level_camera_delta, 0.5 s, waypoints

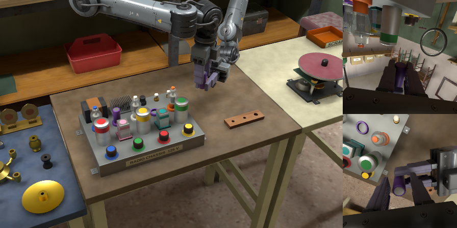R 109 689 1020, 0 100 0, 46 0 89, 42. L 114 722 1020, -47 0 -88, 88 0 -47, 21. Base. Camera 880, 1 64 77, 100 -2 0

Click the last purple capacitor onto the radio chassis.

R503501498500500500458 L499500500500500500480 B500499500
